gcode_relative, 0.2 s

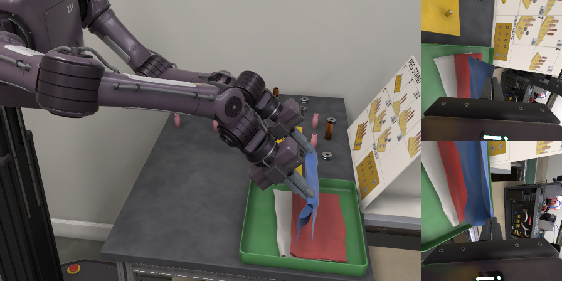R 715 -197 990, 71 0 -70, 70 0 71, 2. L 716 -20 991, 71 0 -70, 70 0 71, 2. Base. Camera 654 -1038 1604, -14 85 -51, 99 16 -1

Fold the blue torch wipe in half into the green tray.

T1 G91 G1 X15.6 Y0.3 Z2.9 A-0.1 B-1.3 C0.0 S0.0
T2 G91 G1 X16.0 Y-0.2 Z2.9 A-0.1 B-1.3 C0.0 S0.0
